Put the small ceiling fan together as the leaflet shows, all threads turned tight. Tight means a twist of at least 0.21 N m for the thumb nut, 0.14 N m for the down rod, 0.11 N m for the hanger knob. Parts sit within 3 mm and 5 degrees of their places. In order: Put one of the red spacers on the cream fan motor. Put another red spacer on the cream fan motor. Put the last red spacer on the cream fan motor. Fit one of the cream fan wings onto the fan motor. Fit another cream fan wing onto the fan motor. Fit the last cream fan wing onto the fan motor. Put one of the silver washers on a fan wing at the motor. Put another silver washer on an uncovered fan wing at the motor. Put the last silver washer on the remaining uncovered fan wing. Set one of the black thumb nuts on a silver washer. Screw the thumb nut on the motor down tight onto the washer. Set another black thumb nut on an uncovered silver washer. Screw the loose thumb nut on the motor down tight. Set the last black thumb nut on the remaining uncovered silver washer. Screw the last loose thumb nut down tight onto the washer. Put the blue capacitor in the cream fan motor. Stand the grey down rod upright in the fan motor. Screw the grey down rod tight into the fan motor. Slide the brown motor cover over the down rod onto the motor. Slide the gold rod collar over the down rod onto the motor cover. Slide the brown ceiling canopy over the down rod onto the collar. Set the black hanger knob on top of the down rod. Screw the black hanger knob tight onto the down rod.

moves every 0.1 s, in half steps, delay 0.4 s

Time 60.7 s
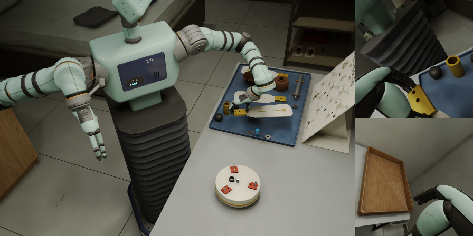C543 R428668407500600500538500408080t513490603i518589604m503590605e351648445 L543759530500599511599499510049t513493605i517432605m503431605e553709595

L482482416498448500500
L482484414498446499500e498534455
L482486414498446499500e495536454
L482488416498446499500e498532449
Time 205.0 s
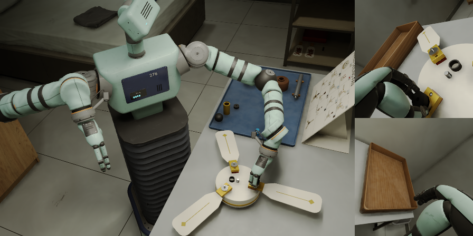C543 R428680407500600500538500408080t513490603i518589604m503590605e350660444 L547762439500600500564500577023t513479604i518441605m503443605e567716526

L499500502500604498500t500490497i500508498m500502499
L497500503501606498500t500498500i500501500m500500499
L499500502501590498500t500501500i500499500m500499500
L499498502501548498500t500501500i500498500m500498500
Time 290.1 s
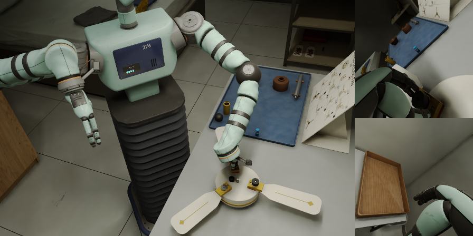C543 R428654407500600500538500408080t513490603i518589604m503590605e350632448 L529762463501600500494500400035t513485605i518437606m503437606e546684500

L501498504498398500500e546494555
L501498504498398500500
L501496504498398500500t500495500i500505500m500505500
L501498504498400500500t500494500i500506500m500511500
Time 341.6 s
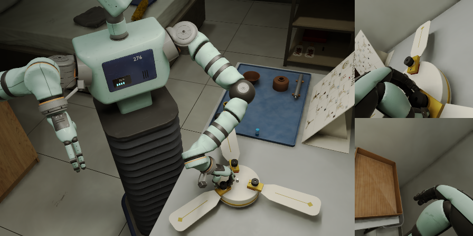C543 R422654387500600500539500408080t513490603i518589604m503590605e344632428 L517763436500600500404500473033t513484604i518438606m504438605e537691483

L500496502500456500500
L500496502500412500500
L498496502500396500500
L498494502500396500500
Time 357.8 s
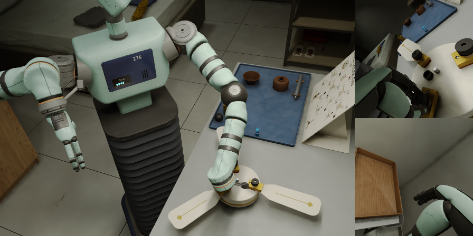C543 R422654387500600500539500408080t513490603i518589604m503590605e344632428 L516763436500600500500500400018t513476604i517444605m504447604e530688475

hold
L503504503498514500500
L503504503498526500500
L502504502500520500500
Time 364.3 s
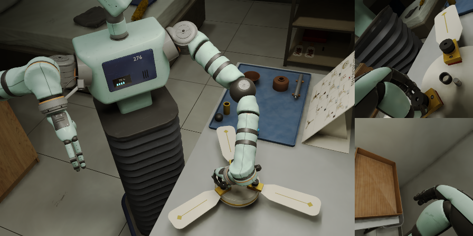C543 R422654387500600500539500408080t513490603i518589604m503590605e344632428 L517763436500600500563500423019t514477604i518444605m503446604e536688480

hold
L501502504500504500500
Lt493478492i499518494
L501502504500504500500
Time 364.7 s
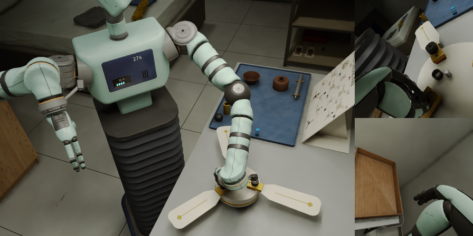C543 R422654387500600500539500408080t513490603i518589604m503590605e344632428 L517763436500600500532500405018t519475603i518444605m503446604e532689477

L500502502500516500500t492478492
L500502502500526500500e488496491
L501502504500520500500t490479492
hold
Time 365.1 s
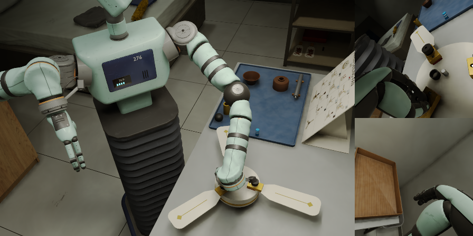C543 R422654387500600500539500408080t513490603i518589604m503590605e344632428 L517763436500600500530500405017t519475603i518444605m503446604e532689477

hold
Lt489478491
L500502502500504500500
L498502502500516500500
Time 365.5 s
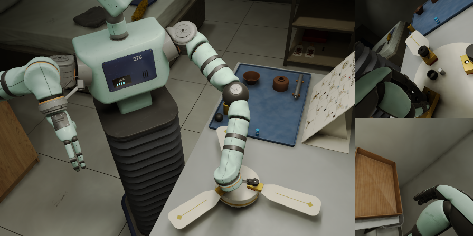C543 R422654387500600500539500408080t513490603i518589604m503590605e344632428 L517763436500600500518500402017t518475604i517444605m503446604e531688476

L498502502500526500500
L498502502500520500500t489479491
hold
hold
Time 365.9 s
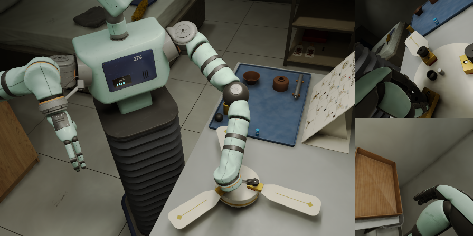C543 R422654387500600500539500408080t513490603i518589604m503590605e344632428 L517763436500600500516500401018t517475604i517444605m503446604e531688476

L498502502500490500500t495489497i500509498m501503499
L498500502500480500500t501500500i500500501m500501500
L498500502500480500500t500501500i500499500m500499500
L498498502500482500500t500501500i500499500m500499500
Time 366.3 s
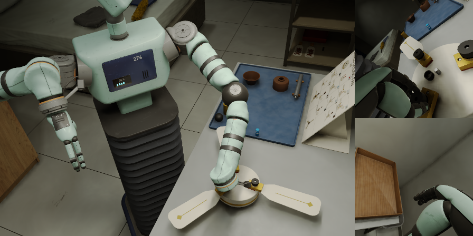C543 R422654387500600500539500408080t513490603i518589604m503590605e344632428 L517763436500600500506500400018t517475603i517444605m503446604e530688475

L500496502498486500500t499502500i500498499m500498500
L500496502498490500500t499502500i500498500m500497500
L499496504t498507500i500493499m500492500
Lt497507501i500493500
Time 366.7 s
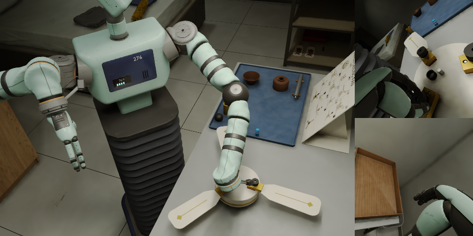C543 R422654387500600500539500408080t513490603i518589604m503590605e344632428 L517763436500600501520501402021t518477604i518442606m503444605e531688476

Lt497506501i500496500
L500496502t497503500m500499500
Lt498501500i500501500
hold
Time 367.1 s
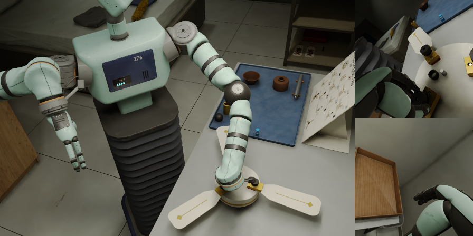C543 R422654387500600500539500408080t513490603i518589604m503590605e344632428 L517763436500600500526500403030t517481604i518438605m503439605e532688477

hold
hold
hold
L502496502500470500500t500494500i500505500m500505500
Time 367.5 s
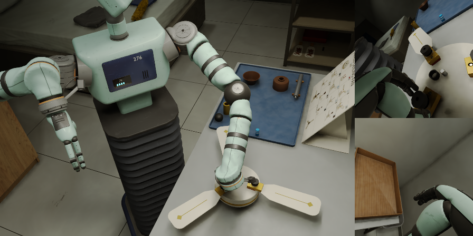C543 R422654387500600500539500408080t513490603i518589604m503590605e344632428 L517762436500600500526500403037t513486604i518435605m503436605e532688477

L502496502500440500500t500489500i500511500m500511500
L501498504500430500500t500496500i500502500m500501500
L501498504500434500500t500488497i500507498m500503499
L500498502500462500500t501482494i499511496m500503498
Lt502474490i499518494m501510497
L498496502t503476491i499517495
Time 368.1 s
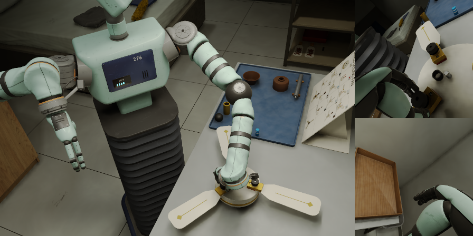C543 R422654387500600500539500408080t513490603i518589604m503590605e344632428 L517762436500600500552500415024t513479605i518441606m503443605e536688480

hold
L499496504498502500500t504477491m500506498
Lt503483495i500512497m500503499
L500500502t504484495i500511497
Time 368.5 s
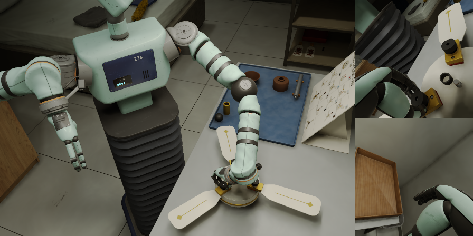C543 R422654387500600500539500408080t513490603i518589604m503590605e344632428 L517763436501600501571500430019t512475603i518443604m504444604e539688482

hold
L499502504500506500500t503482494i499512496m500504499
L501504504500514500500t503480493i499514496m500505499
L500504502500530500500t504477491i499515495m500505498e477498479
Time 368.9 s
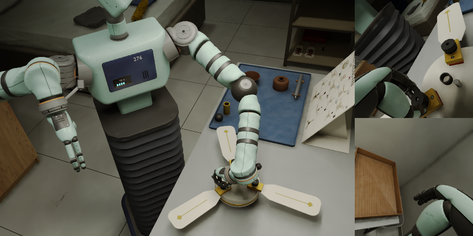C543 R422654387500600500539500408080t513490603i518589604m503590605e344632428 L517763436500600500570500429019t512476604i518443605m504445604e539688482

L501504504500546500500t504476491i499516495m500506498
L501502504500554500500m500505498
L501502504500554500500t500477491
L503504505500534500500
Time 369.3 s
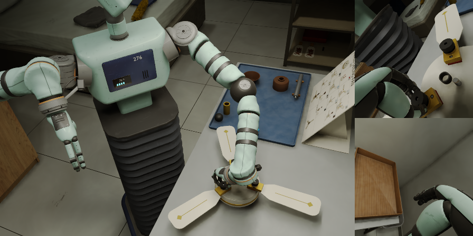C543 R422654387500600500539500408080t513490603i518589604m503590605e344632428 L517763436500600500565500424019t513476604i518443605m503445604e537688480

Lt495478491i500518494m501502499
L505502505
hold
L505502505500504498500t493478491
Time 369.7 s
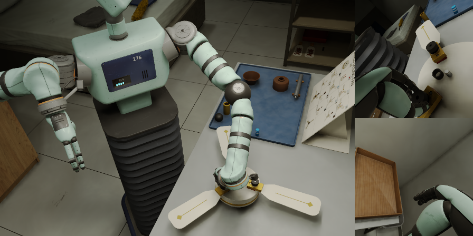C543 R422654387500600500539500408080t513490603i518589604m503590605e344632428 L516763436499600500533500406017t519475604i517442605m503448603e532688477

L505502505500516498500
L505504505500526500500
L505504505500520500500t491479491i500519493
hold
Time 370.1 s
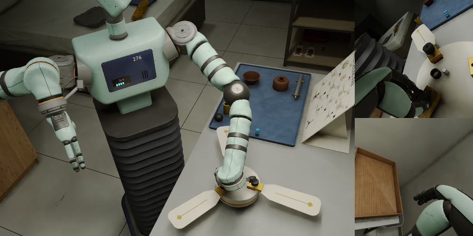C543 R422654387500600500539500408080t513490603i518589604m503590605e344632428 L516763436500600500532500405017t519474604i517442605m503447603e532688477

hold
L506502507500492500500t496489497i501510498m500501500
L506502507500482500500t501500500i501500500m501500500
L505502505500480500500t500501500i501499500m500499500
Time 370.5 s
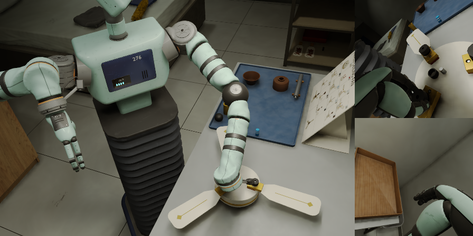C543 R422654387500600500539500408080t513490603i518589604m503590605e344632428 L516763436500600500520500402017t520474603i516442605m503447603e531688476

L505502505500482500500t500501500i500498500m500498500
L505500505500488500500t499501500i500498500m500497500
L505498505500494500500t500502500i500497500m500497500
L503492505t497510500i501493500m500490501
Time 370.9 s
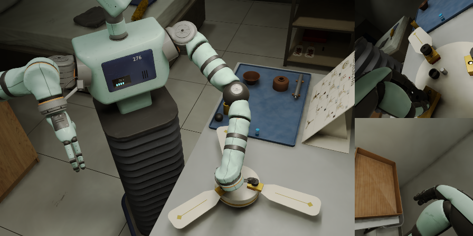C543 R422654387500600500539500408080t513490603i518589604m503590605e344632428 L516763436500600500529500404019t520476604i516441605m503447603e532688477

L501484504t495511500i501495500m501488501
L501476504t494508500i501498500m501489501
L501472506t495500500i501503500m501500501
L511466522500498500500t497495500i501502500m500501500
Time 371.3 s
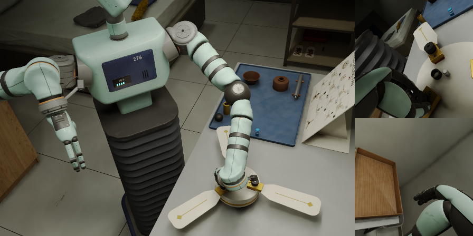C543 R422654387500600500539500408080t513490603i518589604m503590605e344632428 L517763436500600500537500407024t520478604i516438605m503444603e533688478

L524464542t499486499i500506500m500505500
L538474569t499498500i500502500m500503500e564470555
L550486593500498502500t500495500i500504500
L557494608t500505501i500500501
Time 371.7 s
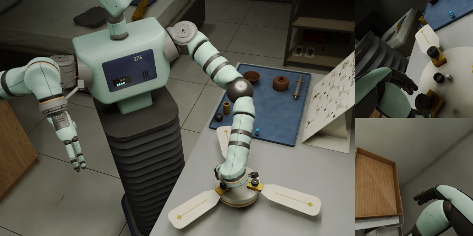C543 R422654387500600500539500408080t513490603i518589604m503590605e344632428 L517758437500600500537500407038t514486604i517436605m504434605e538684480

L561502615500498502500i500499500
L562506617
L561508615502498502500
L561510615
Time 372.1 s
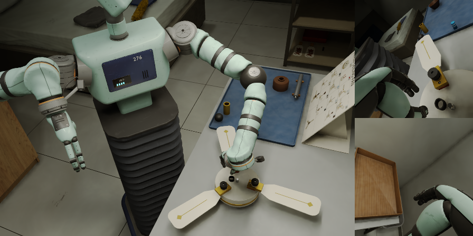C543 R422654387500600500539500408080t513490603i518589604m503590605e344632428 L526754453500600499538499408027t513479604i517440605m504438605e553679496

L559514616502496500500
L559516616
L559518614
L556522608502498500500
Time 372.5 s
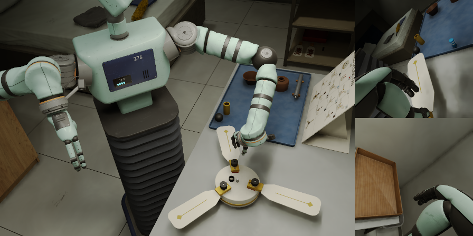C543 R422654387500600500539500408080t513490603i518589604m503590605e344632428 L540755478499600499540499408032t513482605i517438605m504438605e563675519

L551524599
L541528579502498498500
L530532561
L519532537500498500500
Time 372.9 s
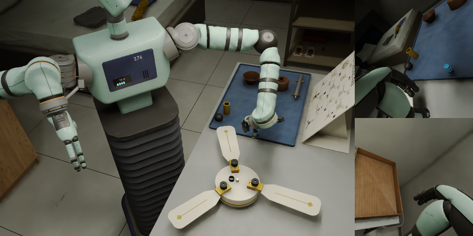C543 R422654387500600500539500408080t513490603i518589604m503590605e344632428 L553760503499600499541500409032t513483605i517438605m504438605e565670539

L508526519
L502514508
hold
L498498500
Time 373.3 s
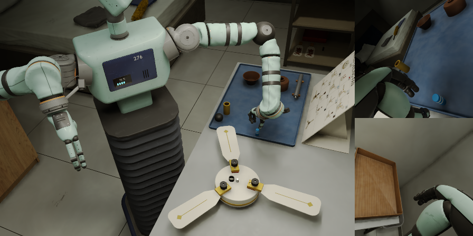C543 R422654387500600500539500408080t513490603i518589604m503590605e344632428 L562767519500600500543500410032t513483605i517438605m504438605e564671545

hold
L498500500500500498500
L498510500
L498522500
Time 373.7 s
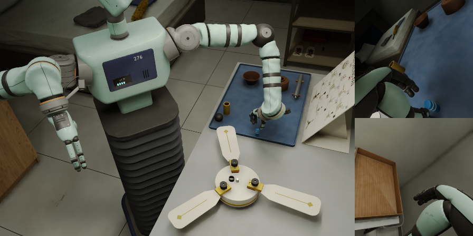C543 R423654387500600500539500408080t513490603i518589604m503590605e344632428 L563770520499600500543500410032t513483605i517438605m504438605e564672545

L498526500e499520486
L498526500t500497500i500502500m500502500e498520484
L500520500t500495500i500504500m500504500
L498512500t500495500m500504500
L498504502t500495500i500504500m500504500
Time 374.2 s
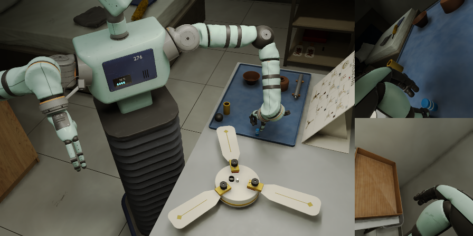C543 R422654387500600500539500408080t513490603i518589604m503590605e344632428 L563774520500600500543500410032t513483605i517438605m504438605e564676544

Lt500496500i500504500m500504500
Lt500496500i500504500m500504500
Lt500496500i500504500m500504500
Lt500496500i500504500m500504500
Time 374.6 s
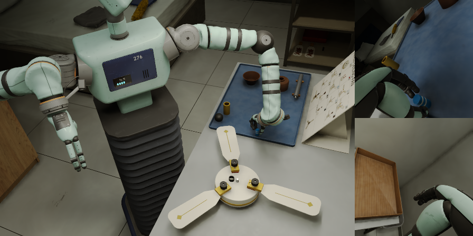C543 R423654387500600500539500408080t513490603i518589604m503590605e344632428 L563778520500600500543500410024t513478605i517442605m504442605e564678542

Lt500496500i500504500m500504500
Lt500495500i500504500m500504500
Lt499500500i500499500m500504500
L498492500t500495498i500502499m500501499
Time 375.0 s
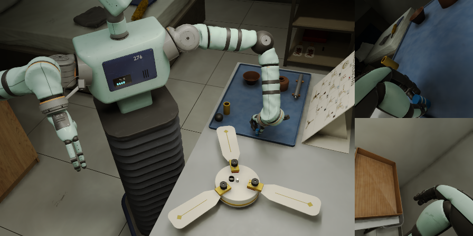C543 R422654387500600500539500408080t513490603i518589604m503590605e344632428 L563778520500600500543500410015t513474605i517446605m504446605e564678542

L498488500t501488495i500507497m500502498
L498482500t501484494i500510497m500503498
L498476502t501486495m500504498
L498472502m500505498
